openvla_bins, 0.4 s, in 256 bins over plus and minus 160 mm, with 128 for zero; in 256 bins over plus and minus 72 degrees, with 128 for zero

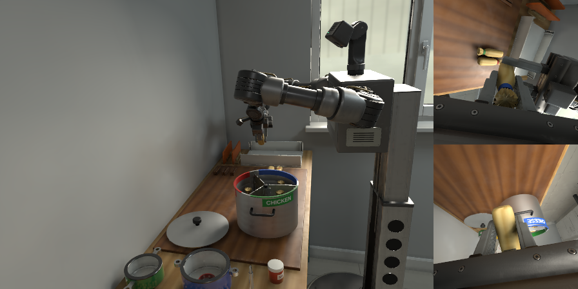R 222 -24 1498, -8 94 -34, 97 -1 -25, 32. L 211 -47 1460, 20 53 82, 13 -85 52, 29. Base. Camera 709, -9 -95 -31

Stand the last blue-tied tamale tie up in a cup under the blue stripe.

128 128 128 128 128 128 125 128 128 128 128 128 128 57 128 128 128
